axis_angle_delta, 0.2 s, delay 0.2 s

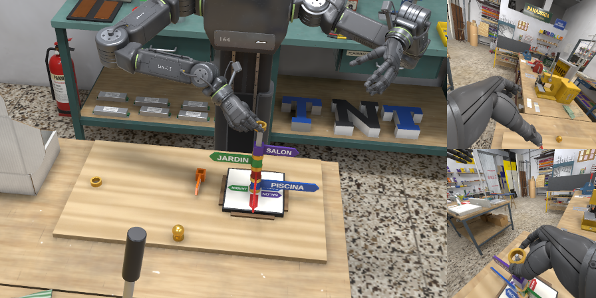R 492 72 278, -18 69 -70, 96 28 3, 17, tips 14 18 104, 14 58 105, 5 38 52, -8 36 47, -18 35 43. L 545 302 496, 24 -80 -55, -96 -28 0, 81, tips 13 10 103, 18 -89 104, 3 -89 105, -11 -90 102, -24 -88 86. Base. Camera 1658 74 1154, -77 -6 -64, -11 99 3

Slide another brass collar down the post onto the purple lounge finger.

right position: 0.0 0.0 -5.0; rotation: -0.10 -0.98 -0.17 0.1; gripper: 0.2; thumb: 0.2 1.8 -0.5; index: 0.1 -1.6 -0.5; middle: 0.0 0.0 0.0; ring: 0.0 0.0 0.0; little: 0.0 0.0 0.0
left position: 0.0 0.0 0.0; rotation: 0.89 -0.46 -0.02 0.1
base: 0.0 0.0 0.0
